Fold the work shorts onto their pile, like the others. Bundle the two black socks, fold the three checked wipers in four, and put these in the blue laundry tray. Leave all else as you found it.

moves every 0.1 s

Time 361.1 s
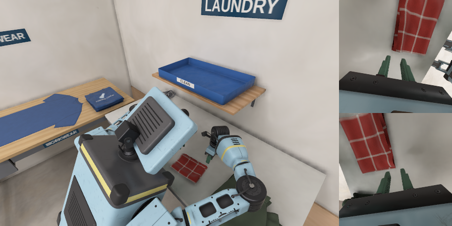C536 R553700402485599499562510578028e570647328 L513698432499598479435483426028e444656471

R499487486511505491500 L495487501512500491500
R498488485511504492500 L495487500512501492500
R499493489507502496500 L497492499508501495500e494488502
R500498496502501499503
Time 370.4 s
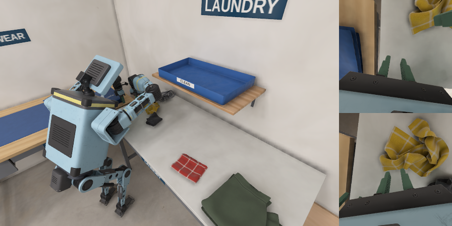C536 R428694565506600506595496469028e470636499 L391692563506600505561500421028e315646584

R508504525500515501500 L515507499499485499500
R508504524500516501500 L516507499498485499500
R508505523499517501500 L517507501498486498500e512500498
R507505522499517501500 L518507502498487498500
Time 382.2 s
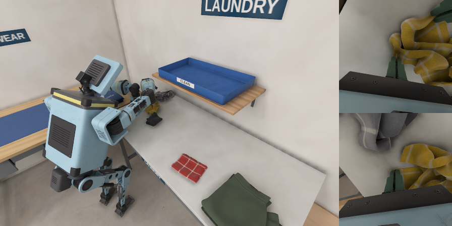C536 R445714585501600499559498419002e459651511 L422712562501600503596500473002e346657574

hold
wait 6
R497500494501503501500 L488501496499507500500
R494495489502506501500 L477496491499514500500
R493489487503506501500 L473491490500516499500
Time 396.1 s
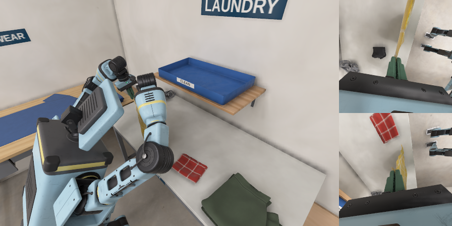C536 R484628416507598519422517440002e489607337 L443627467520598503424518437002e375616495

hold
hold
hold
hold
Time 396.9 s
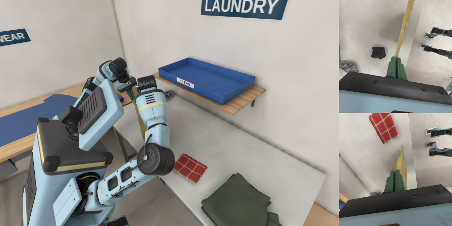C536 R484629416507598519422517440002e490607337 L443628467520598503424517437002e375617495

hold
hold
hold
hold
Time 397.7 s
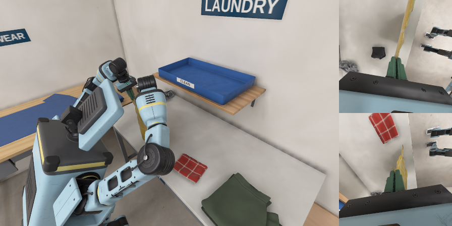C536 R484629416507598519422518440002e490607337 L443628467520598503424518437002e375617495

R513519511501500497500 L512518511501499498500
R519520516502500498500 L518521516502499498500
R523518519502500497500 L522519519503499497500e504507502
R524517519503500496500 L523518519503500496500
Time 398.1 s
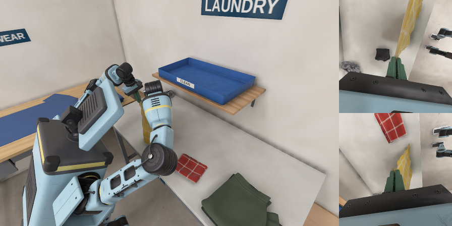C536 R493638423511597521423522440002e492611339 L452637474524597506426522437002e376621497

R523518519504501496500 L523518519503500495500
R522519519505501495500 L523519519504499495500
R522520519504501495500 L522520518504499495500
R522520518504501496500 L521521517504500495500
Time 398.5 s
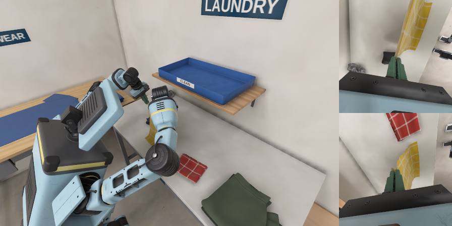C536 R503647431518595526424530442002e494616343 L461645482530595511428530437002e379626498

R521521518504501496500 L520522518504500496500
R520522517504501496500 L520522517504499496500
R520523516504501496500 L520523516503499496500e502510502
R520523516504501495500 L519524516503500496500
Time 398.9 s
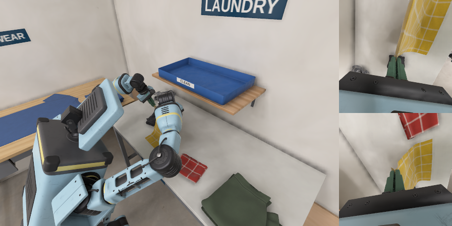C536 R510656437523592530425537445002e496621346 L469654488535592516430537438002e381631499

R519523516503500495500e502509506 L519523516504500495500
R519524516503500496500 L519524516504499495500
R519523516504501496500 L518524515503499496500
R519524516504501496500 L518524515503499496500
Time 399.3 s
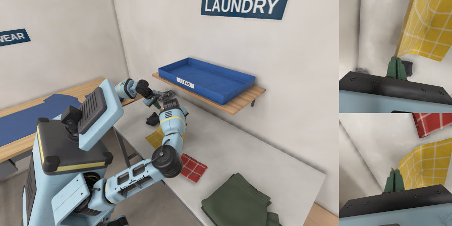C536 R520667445530589535428545447002e498626349 L479666496541589521434545440002e383637499

R518524516504501496500 L518524515504500495500
R518524515504501496500 L518524515504500495500
R518524515504501495500 L518525515503499496500
R518524515504500495500 L518525515503499496500
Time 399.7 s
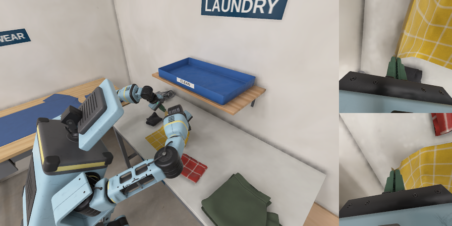C536 R528678451536585539431552450002e498633353 L487677503546585526437552442002e386644499

R516523514504500496500 L516523514504500496500e506511498
R510514508 L510514508503500497500e502504499
R503504502 L503504502e501502500
Le498502501
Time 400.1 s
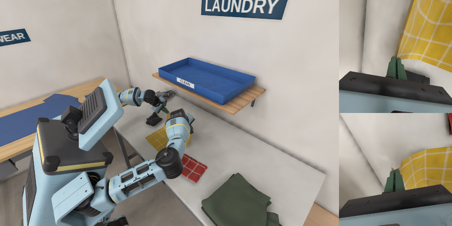C536 R532684454538583541432555452002e499637355 L490682505549582528439556443002e388647498

R500498500
hold
hold
R488502489 L489502489
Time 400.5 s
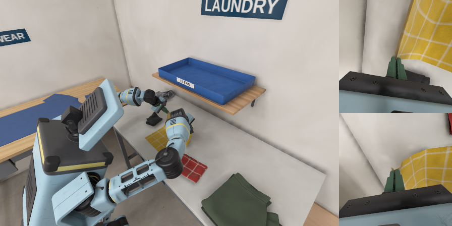C536 R531684454538583541432555452002e499637355 L490682505549582528439556443002e388647498

R477505479501501499500e506492478 L477505479
R473506475 L472506475
R474508476500500501500 L473508475
R476512476 L475512476498500501500
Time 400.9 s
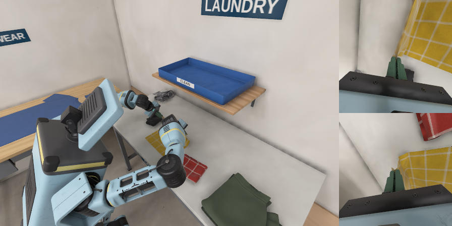C536 R519687444539582542432556453002e501635345 L478685494549582529440556443002e379648503

R476514476498500502500 L475514476498500502500e486501506
R476516477 L475515477499501502500
R477518478498500501500 L475517478499501502500
R479520480498500502500 L477520479498500502500
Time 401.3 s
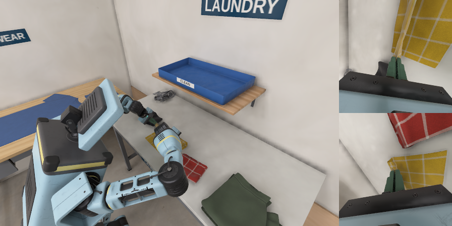C536 R508694434537584540431554452002e503637338 L467692485547584527438553443002e374650505

R482521482498500502500 L480521481498500502500
R484522483498500502500 L483522483498500502500
R485523485e505528491 L484523485499500502500e497507501
R487522487499499501500e506541491 L486521487499500502500e497508501
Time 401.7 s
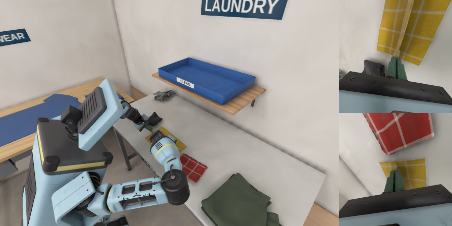C536 R502702428535585539430551451002e504644334 L460701478545586525437551442002e371654507

R489521489e503540492 L488519489e496510502
R491518492500500501500e501533494 L490518491e497509501
R492516494e500527495 L492516494
R496509496e499514499 L495510497
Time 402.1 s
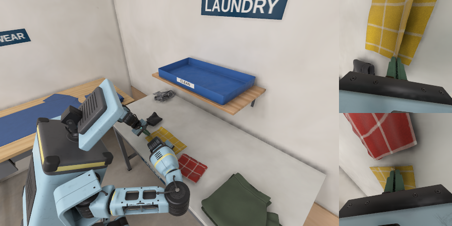C536 R497711424533586539429550450002e505659331 L456709474545586524436550441002e370658507

R499503498e499505501
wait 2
R500500500
hold
R500501501
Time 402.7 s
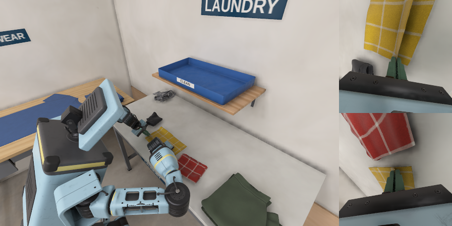C536 R497711424534586539429550450002e505660330 L455709474545586524436550441002e369658507

L500499501
hold
R499500500
hold
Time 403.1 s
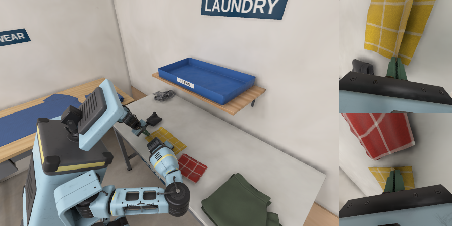C536 R497711424534586539429550450002e505660331 L455709474545586524436550441002e369658507

hold
R500499500500500500510 L500500500500500500510
R500498500500500500513 L500499499500500500513
R500498500 L500498499
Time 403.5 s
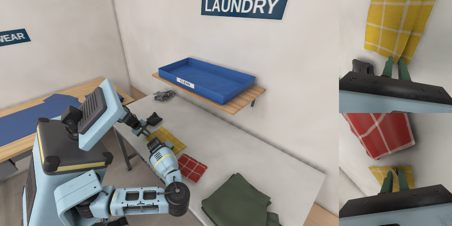C536 R497711424534586539429550450015e505660331 L455709474545586524436550441015e369658507

R499498499 L499497499500500500503
R496498497e500504498 L496498497
R493498494e499512497 L492499494
R487499489e498521495 L486499489
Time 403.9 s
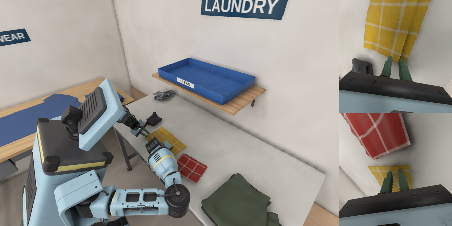C536 R494710422534586539429550450015e505662330 L453708472545586524436550441018e369658507

R482500485500500500505e497526493 L482499485500501500500
R485499487499498499500e498517494 L485498487501503501500
R490497491497495498505 L491497492501505503510
R495494494495491497500 L497495496501508506500
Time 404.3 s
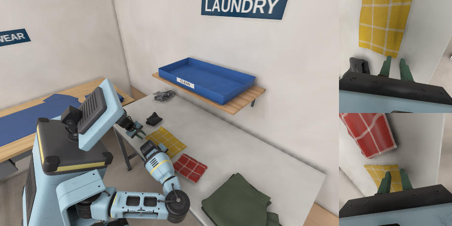C536 R488709417533586538433550445025e504669328 L447707467543587523431548446028e367657508

R498491494494487497505 L500492498502510507512
R501487493494486496500 L503489498503512507500
R502484493494486496505 L504486498503513508507
R503481492494486496500 L507483500503512508500
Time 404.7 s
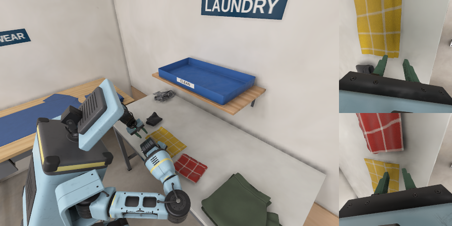C536 R489702414530588536449547428035e505664326 L448702467537591519418542462043e370652507

R505478492494486496505 L509481501503512508507
R506476491494486497500 L511479502503512508500
R506476491494487497500e500481493 L512478503502511507500
R504484494496492498500 L509486502501507504500
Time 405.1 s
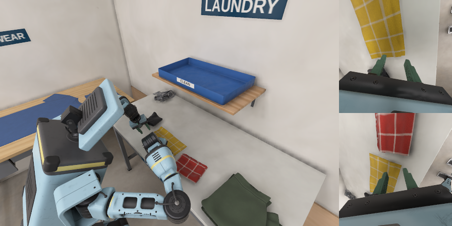C536 R491693411527590535466543416040e505657322 L453694467530594517409534476050e375646505

hold
hold
hold
R499500499498494497500 L504500499500503502504
R498500497495488495503 L509501498499507503508
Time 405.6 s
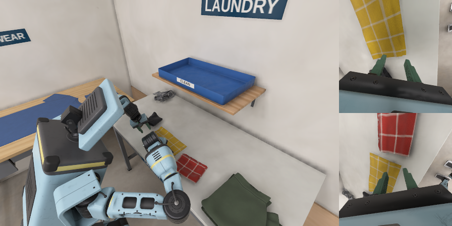C536 R491692410527590534472541413040e505656321 L454692468529594517407532480054e376645504

R498501496494486494500 L511501497499508504500
R498501496495485494500 L511501498499507504503
R498500496495485495500 L510500498499507504500
R498500497494486495500 L510501497499508504504
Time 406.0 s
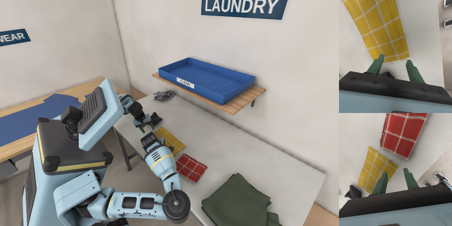C536 R490692408527591532495535406043e505655321 L459693466524596512404526491061e381645502

R498501497494486494500 L510501497499508504500e511496494
R498501497495486494504 L510501498499507504504
R498500497495486495500 L509501498499507504500
R498500497494485495500 L509501498499507504504
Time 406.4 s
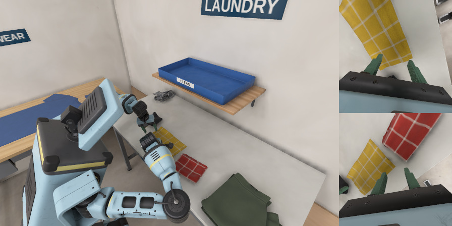C536 R489692407528591530518526405047e505654321 L463693465519598508402519502069e386644499

R498500497494485494500 L509501498499507504500
R497501497495486494500e500493499 L509501498499508504503
R497501497495486495500 L509501498499508504500
R498500497495485495504 L508501498499507504504
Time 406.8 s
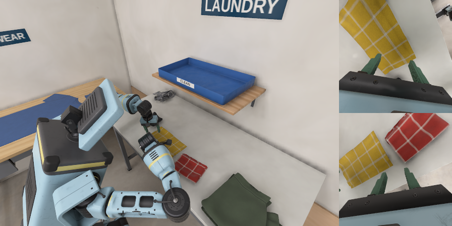C536 R488693406529591529538517409047e505651321 L466694464514599505402514512076e391645496

R499500497494485494500 L508501498499507504500
R498501498494486494503 L508502498499507504504
R498501498495486495500 L508502498499507504500
R498500498495485495500 L508501498499508503504
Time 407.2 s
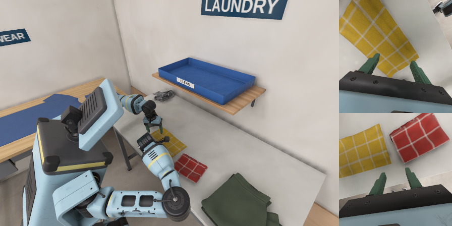C536 R487693405530591527558505419053e505651321 L470694463508600502403507522084e396646492

R498500497495485494500 L507501498500508503500
R498500497494486494500 L507502499500507504500
R498500498494486495500 L507502498499507504500
R498501498495485495503 L507502498498507504503
